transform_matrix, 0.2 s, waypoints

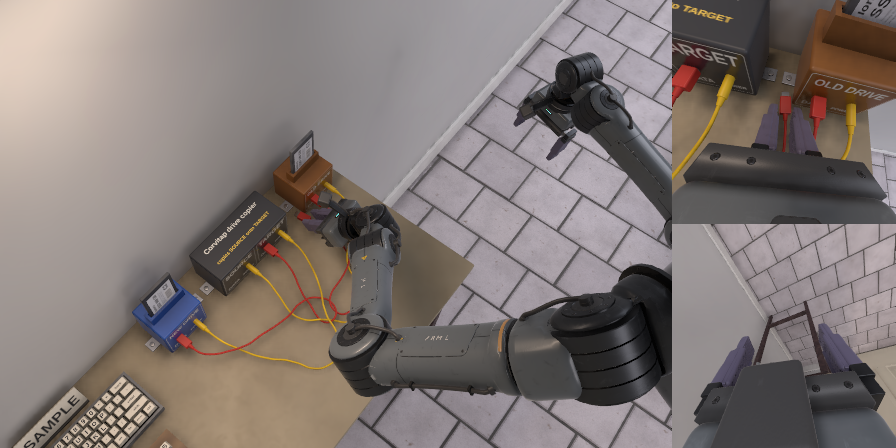R 536 -163 963, 6 9 -99, -98 -18 -7, 94. L 606 345 875, 66 35 -67, 47 -88 0, 20. Base. Camera -33 632 2144, 42 -23 -88, -45 -89 2
right matrix: 0.181 -0.982 0.060 0.536 -0.981 -0.175 0.088 -0.163 -0.076 -0.074 -0.994 0.963; gripper: 0.094
left matrix: 0.589 0.472 0.656 0.606 0.315 -0.881 0.352 0.345 0.744 -0.001 -0.668 0.875; gripper: 0.020
base: 0.000 0.000 0.000

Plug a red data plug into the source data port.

right matrix: 0.181 -0.982 0.060 0.536 -0.981 -0.176 0.088 -0.163 -0.076 -0.074 -0.994 0.963
left matrix: 0.589 0.472 0.656 0.608 0.315 -0.882 0.351 0.345 0.744 0.000 -0.668 0.870
